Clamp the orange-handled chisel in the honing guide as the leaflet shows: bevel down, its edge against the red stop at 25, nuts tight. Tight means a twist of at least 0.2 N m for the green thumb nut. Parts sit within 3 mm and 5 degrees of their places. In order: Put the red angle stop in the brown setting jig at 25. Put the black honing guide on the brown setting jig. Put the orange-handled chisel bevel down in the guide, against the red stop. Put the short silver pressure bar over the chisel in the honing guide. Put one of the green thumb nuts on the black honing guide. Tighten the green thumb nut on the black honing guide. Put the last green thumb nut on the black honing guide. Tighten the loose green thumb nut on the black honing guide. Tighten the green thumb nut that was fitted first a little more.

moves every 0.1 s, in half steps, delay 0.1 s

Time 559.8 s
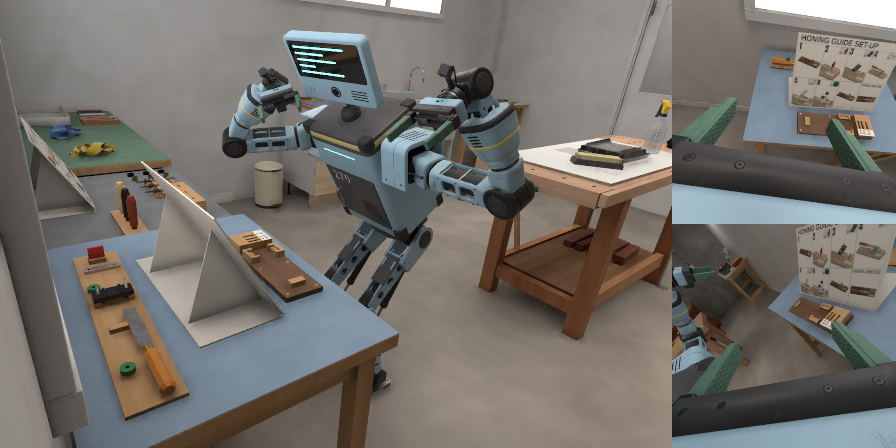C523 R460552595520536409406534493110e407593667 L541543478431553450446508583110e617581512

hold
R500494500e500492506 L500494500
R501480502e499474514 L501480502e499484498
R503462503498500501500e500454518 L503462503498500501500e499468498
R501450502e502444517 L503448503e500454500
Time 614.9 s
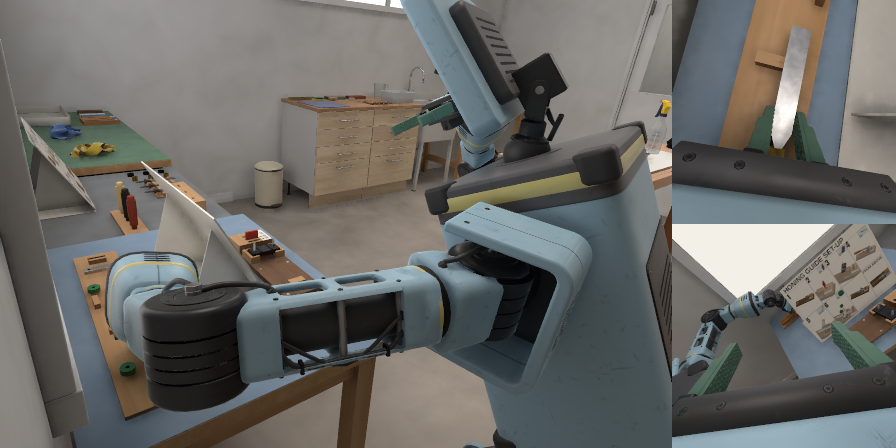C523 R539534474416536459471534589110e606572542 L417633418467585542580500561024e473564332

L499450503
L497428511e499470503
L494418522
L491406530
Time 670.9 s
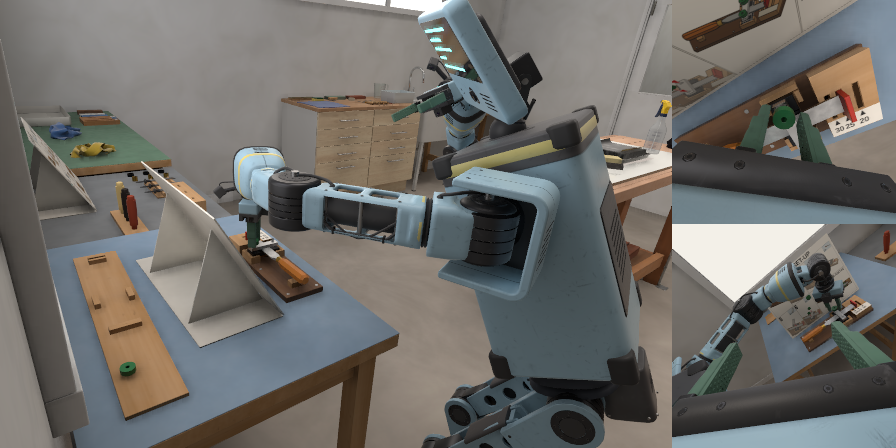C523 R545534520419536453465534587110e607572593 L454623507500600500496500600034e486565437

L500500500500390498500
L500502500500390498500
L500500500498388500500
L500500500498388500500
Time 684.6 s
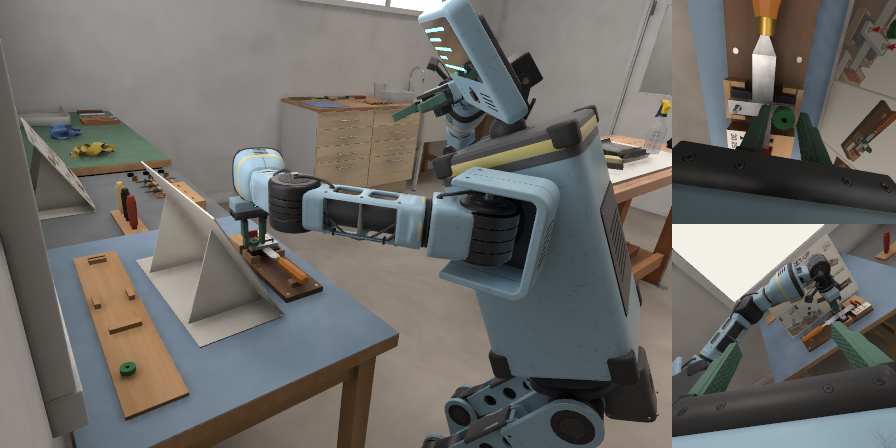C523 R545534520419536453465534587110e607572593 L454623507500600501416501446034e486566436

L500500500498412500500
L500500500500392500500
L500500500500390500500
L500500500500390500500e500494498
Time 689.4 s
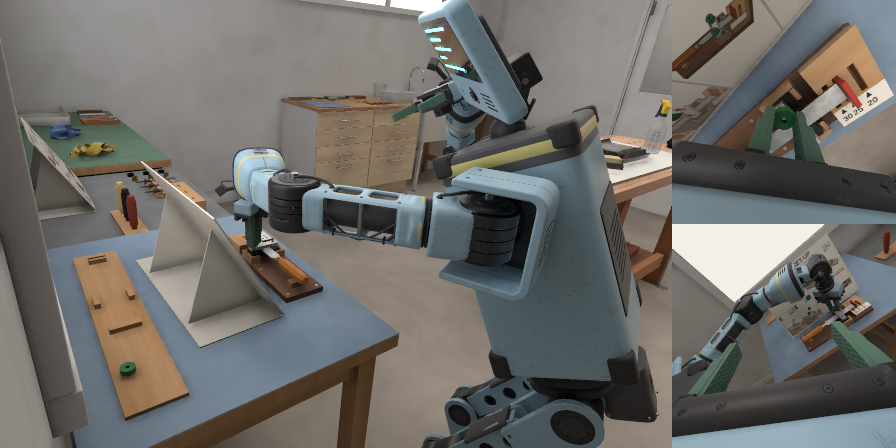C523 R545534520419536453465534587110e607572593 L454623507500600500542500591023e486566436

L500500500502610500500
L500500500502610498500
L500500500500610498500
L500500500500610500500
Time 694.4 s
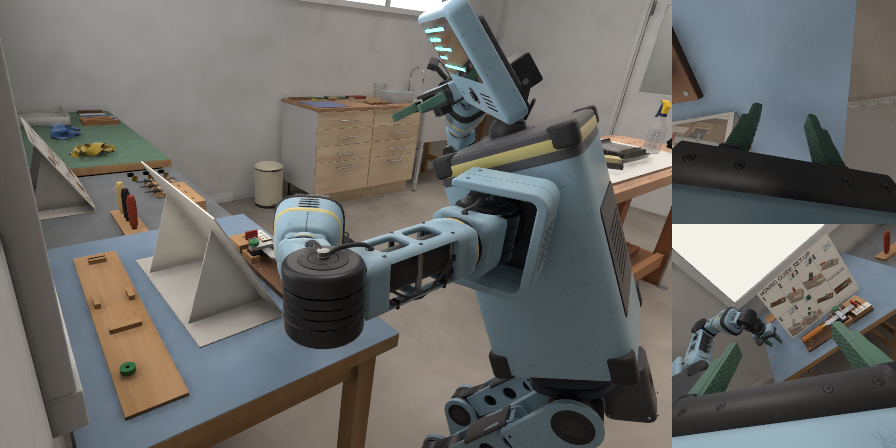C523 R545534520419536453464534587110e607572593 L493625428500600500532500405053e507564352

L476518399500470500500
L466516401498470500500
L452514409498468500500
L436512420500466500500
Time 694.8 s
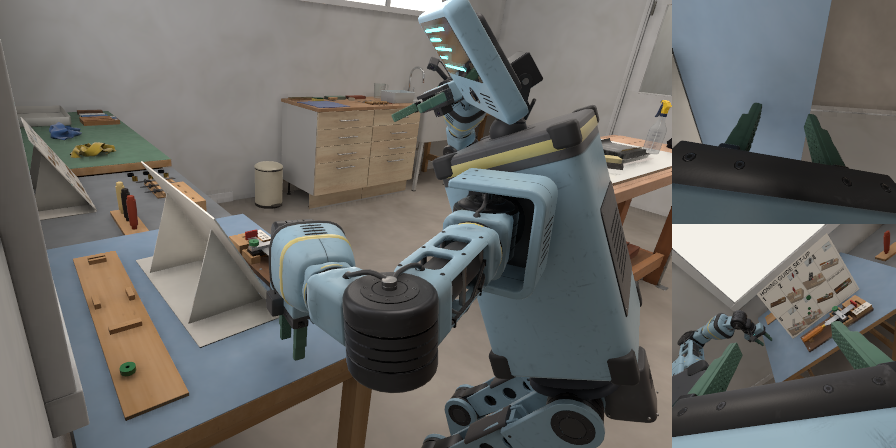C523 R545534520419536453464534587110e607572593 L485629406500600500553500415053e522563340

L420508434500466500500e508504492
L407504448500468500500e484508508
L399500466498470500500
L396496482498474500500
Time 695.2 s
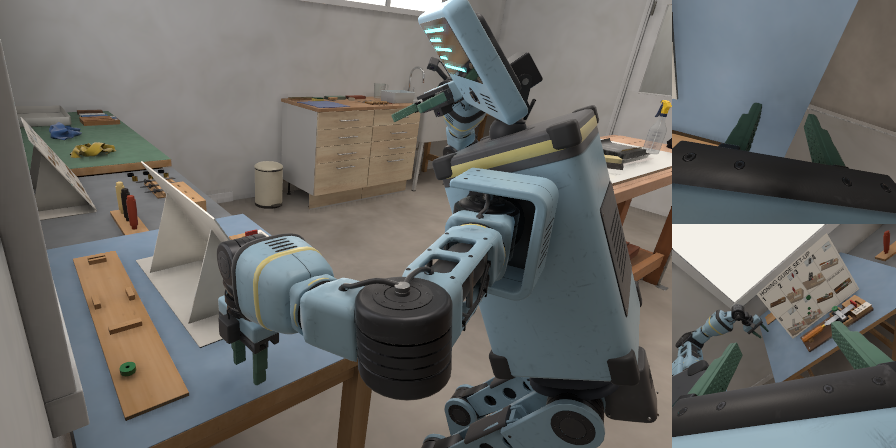C523 R545534520419536453465534587110e607572593 L466630394501600500572500431053e520564341

L392494497500476502500
L390492505500478502500
L390492509498478502500
L392492511498478502500
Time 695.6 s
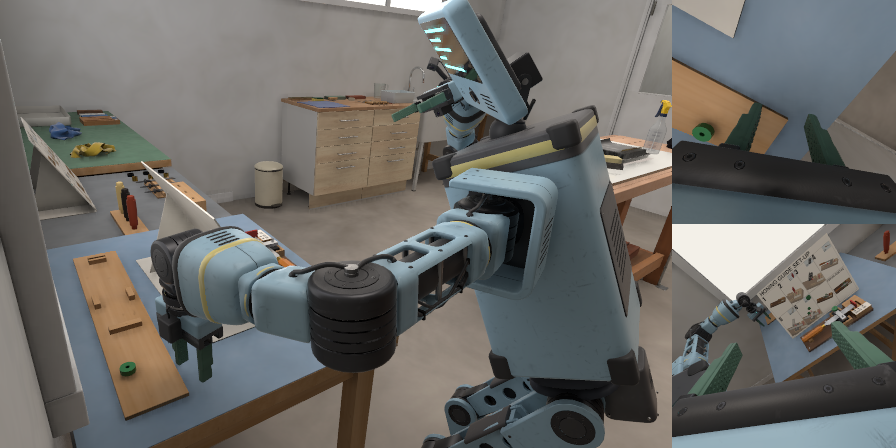C523 R545534520419536453465534587110e607572593 L445629394500600501582500443053e510565349

L394492511498478500500e434498578
L400492510500480500500e436496584
L418492510500484502500
L442496507498490502500
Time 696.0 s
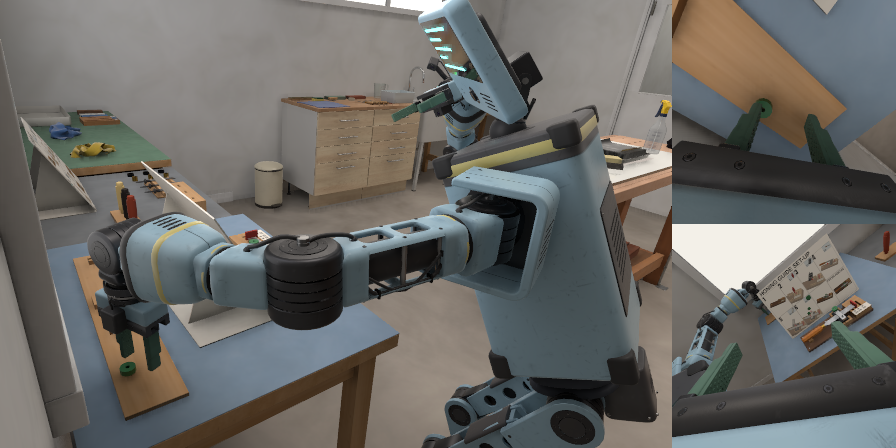C523 R545534520419536453465534587110e607572593 L422627396501600501591499458053e494565369

L468496507
hold
L500500502500500502500
L500500500
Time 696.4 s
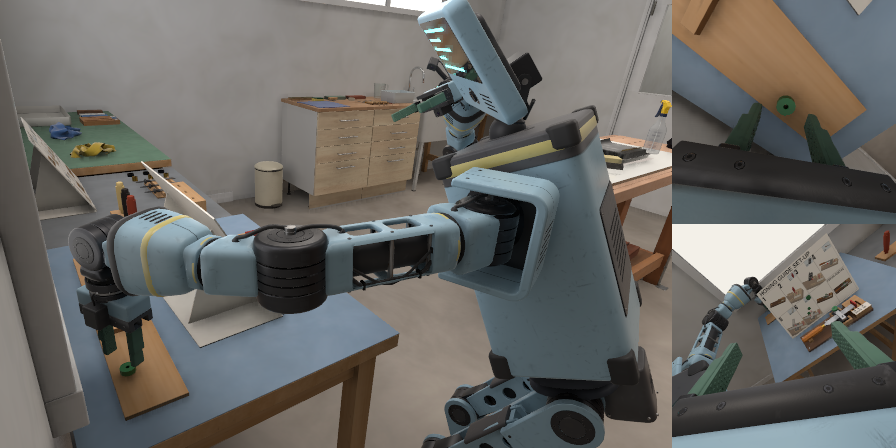C523 R545534520419536453465534587110e607572593 L418627397500600500592500460053e491565373

L500502500500498500489
L504516502500496500500
L506532504498494502500
L506536502
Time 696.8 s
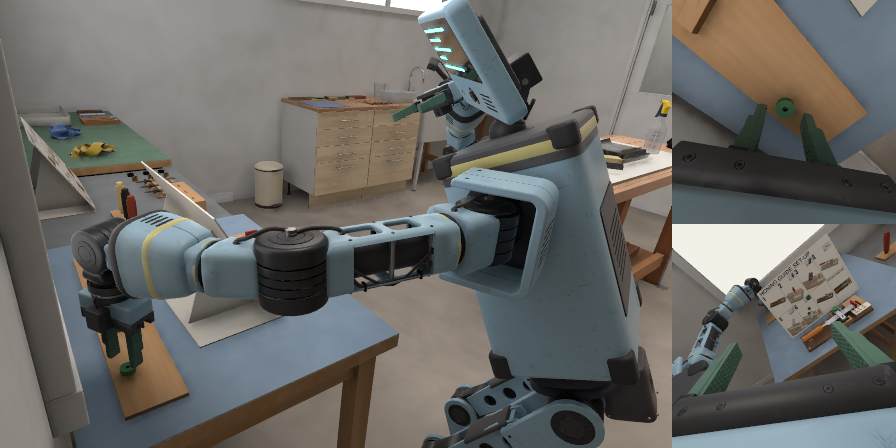C523 R545534520419536453465534587110e607572593 L419629397500600500592500462042e491566373

L502532500
L500518500
hold
hold
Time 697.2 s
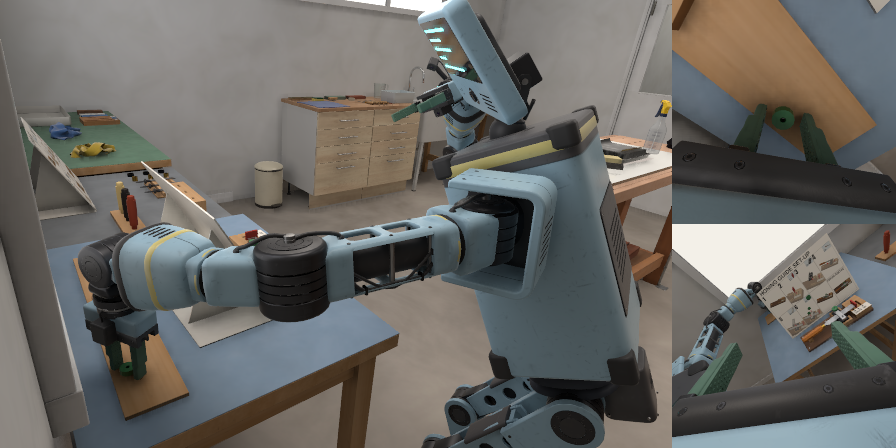C523 R545534520419536453465534587110e607572593 L419635397499600499593500463042e492568373

L500500500500500500460
L500500500500500500460
L500500500500500500463
hold
hold
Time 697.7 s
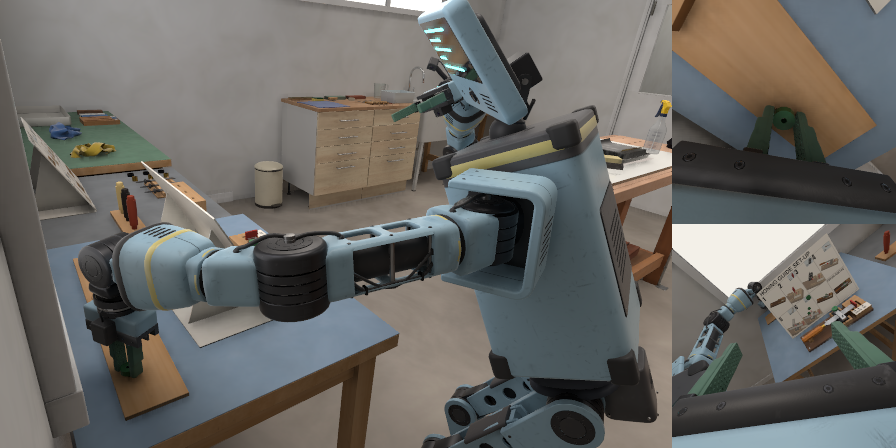C523 R545534520419536453465534587110e607572593 L419635397499600499593500463025e492568373

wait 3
L500478500
L504452500500496500500
L516430500500482500500
L528418501500470498500
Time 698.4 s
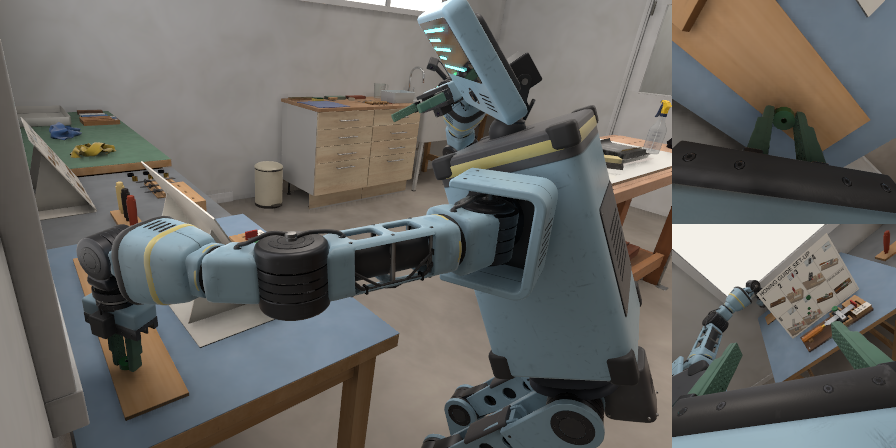C523 R545534520419536453465534587110e607572593 L420628397499600499594501466025e493565370

L534408501500462498500
L536404501500458500500
L538404501500456500500
L542404505500456498500
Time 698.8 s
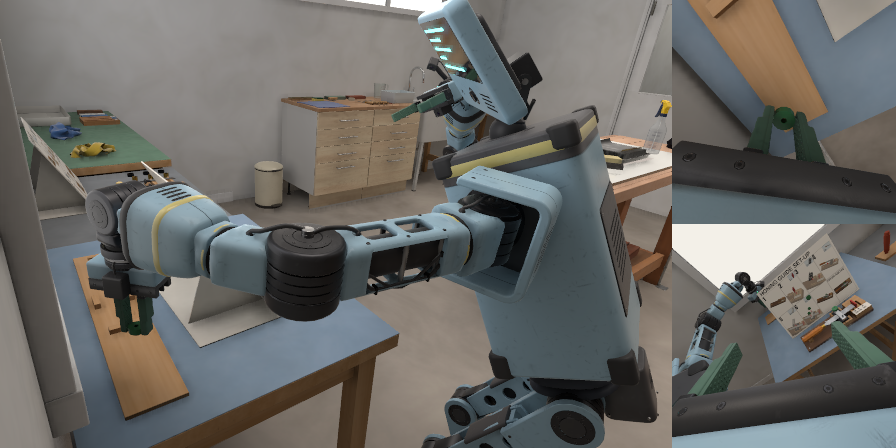C523 R545534520419536453464534587110e607572593 L426610397499600500600501490025e496561365

L552412513500452498500
L563422523500448498500e515482478
L573440534500446498500e518486482
L581454544500444498500e520492484
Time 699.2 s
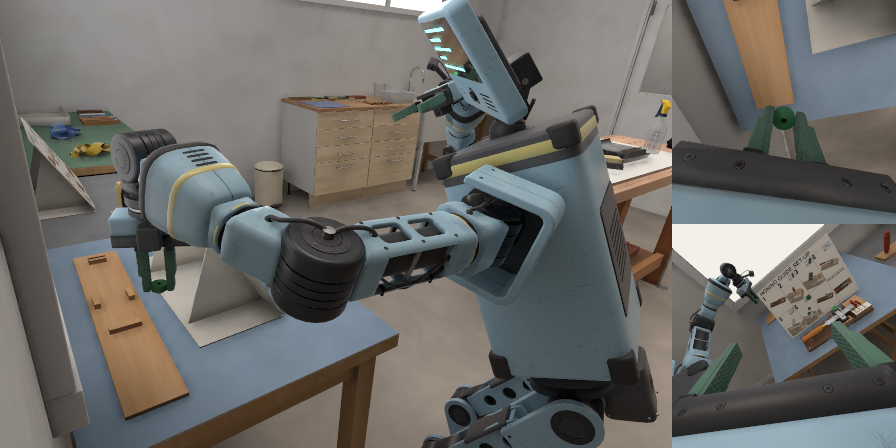C523 R545534520419536453464534587110e608572593 L439589400499600500595501531025e501556359

L587476552500444498500
L587492558500446498500
L587504560500450498500
L588512562500452498500
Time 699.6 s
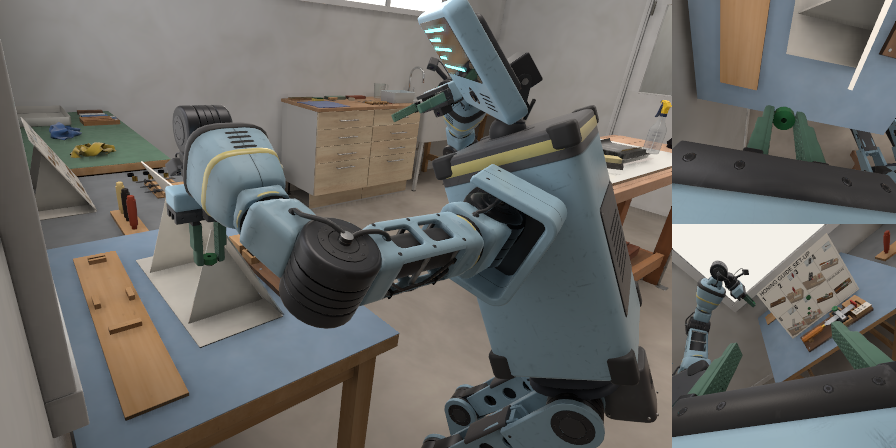C523 R545534520419536453465534587110e607572593 L458584412499600499574501567025e504557356

L586512564500452498500
L584514566502452498500
L580516570502450498500
L574518576500448498500e475486535
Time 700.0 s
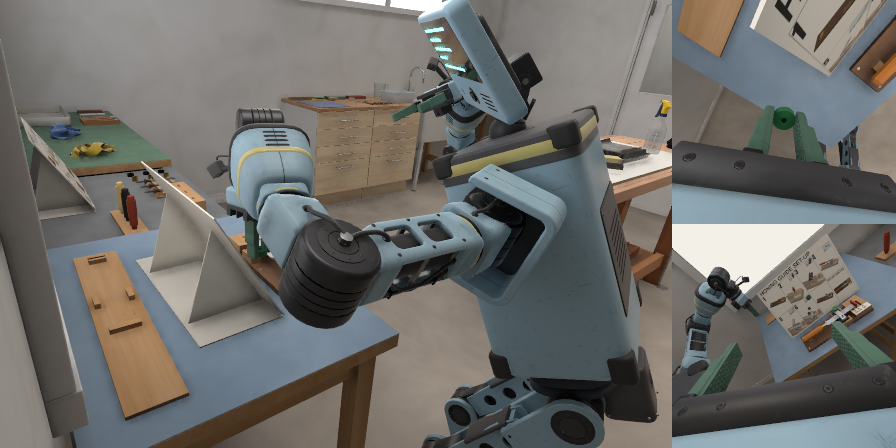C523 R545534520419536453465534587110e607572593 L476587425499600500545501589025e502556358

L564520584500444500500e467478545
L552522589500440500500
L538526595500438498500
L524528599502438498500
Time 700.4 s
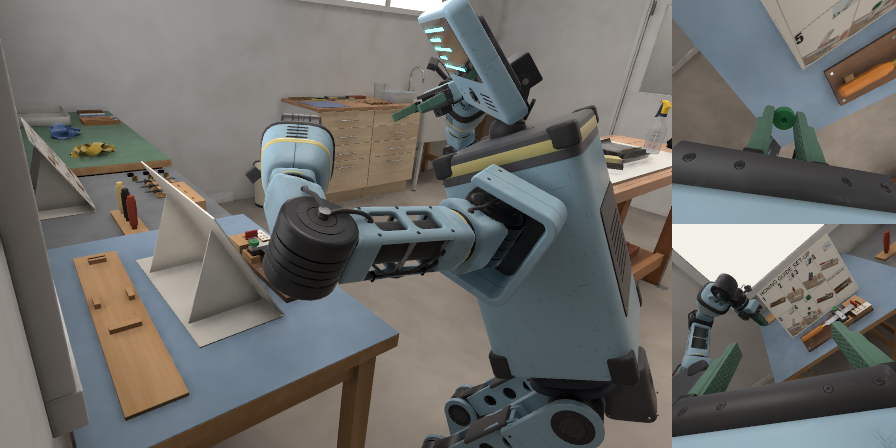C523 R545534520419536453465534587110e607572593 L489591444500600499504501600025e493552371

L506530602502438500500
L492530600500440502500
L478530599500442500500e472492593
L466528595502446500500e480494589
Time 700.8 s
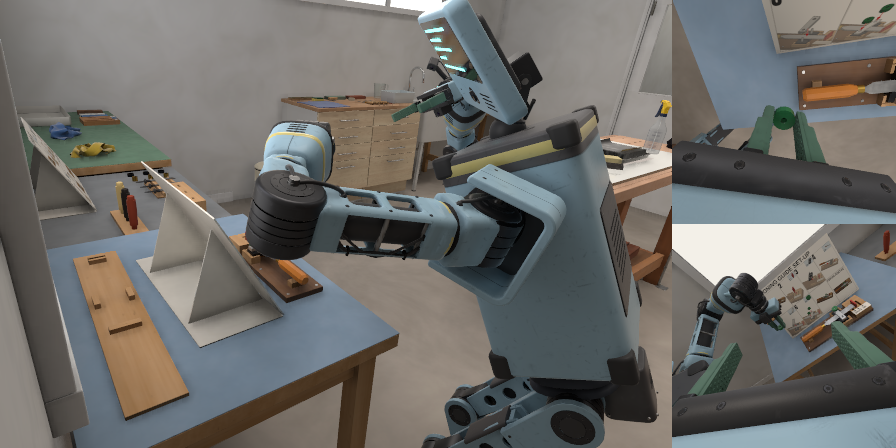C523 R545534520419536453465534587110e607572593 L491597463500600499464501593025e487551387

L456530593502448502500
L452530589500450502500
L450530589500450502500
L450528589502452502500
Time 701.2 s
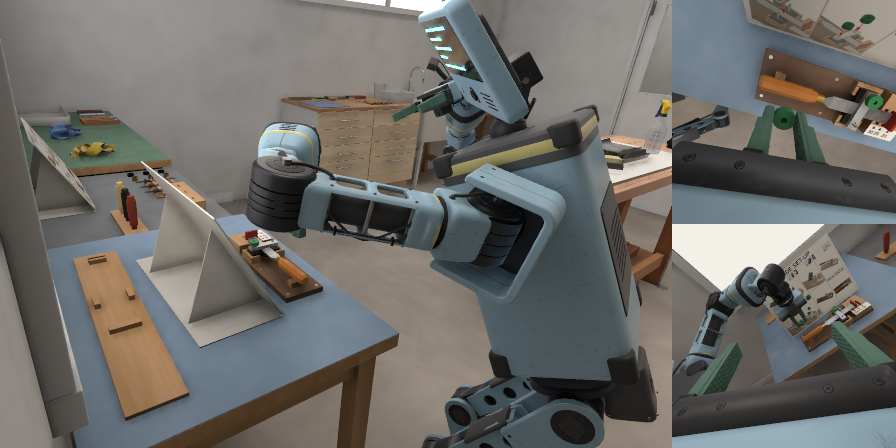C523 R545534520419536453465534587110e608572593 L483603483501600499430501572025e483551407

L448528589502452502500
L448528589500452502500
L450528585500454502500
L456528577502458502500
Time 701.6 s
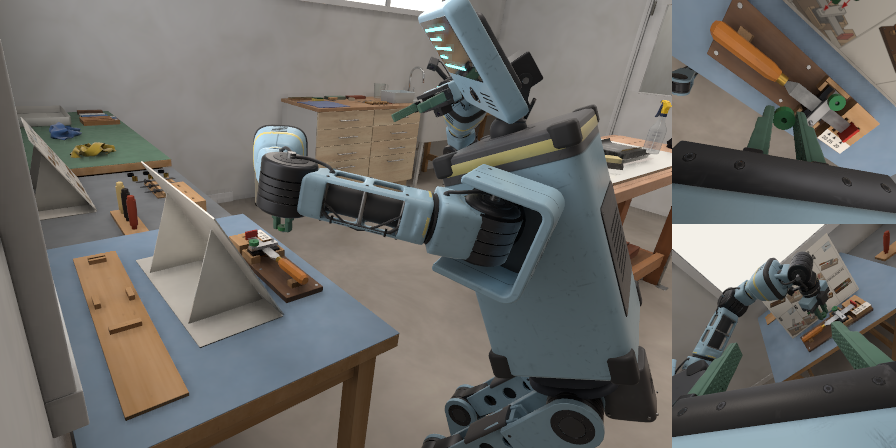C523 R545534520419536453465534587110e607572593 L472609503501600499409501542025e484554427

L469532553502472502500
L483532526500486502500
L490520506
hold
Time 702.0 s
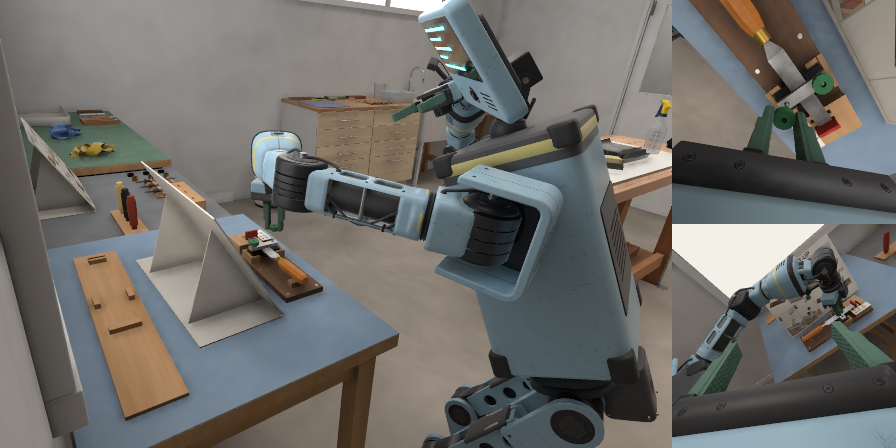C523 R545534520419536453465534587110e608572593 L466616515500600499402500521025e488558441

L498500500
L500500500
L500500500500498500500
L500504500502490500500
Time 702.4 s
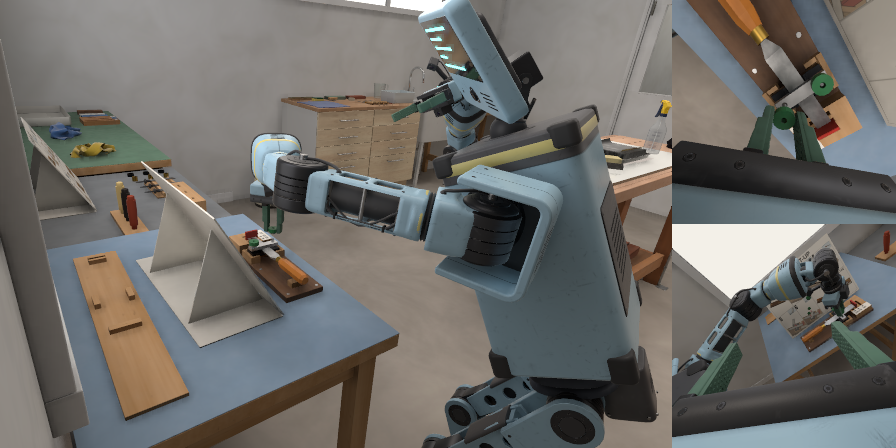C523 R545534520419536453465534587110e608572593 L465617515500600500402500520025e488559442

L500506500502484500500
L500510500500482500500
L500512500500482500500
L500512500
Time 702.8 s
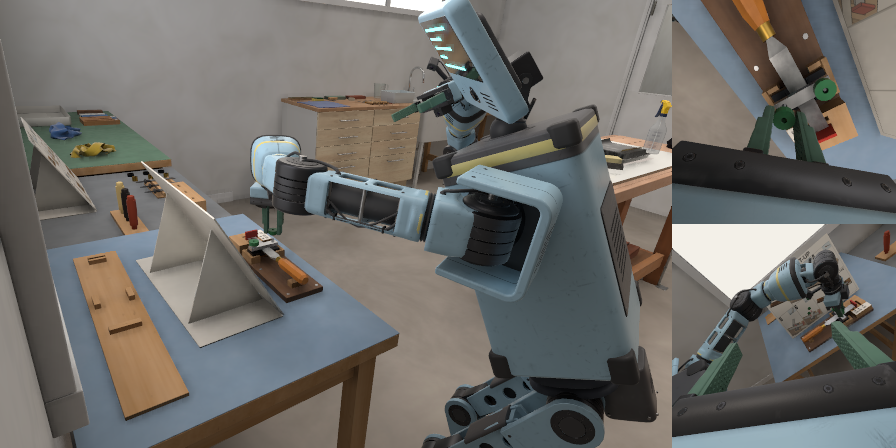C523 R545534520419536453465534587110e608572593 L465618515500600500400500509025e488559441

L500512500
L500516500
L500518500
hold
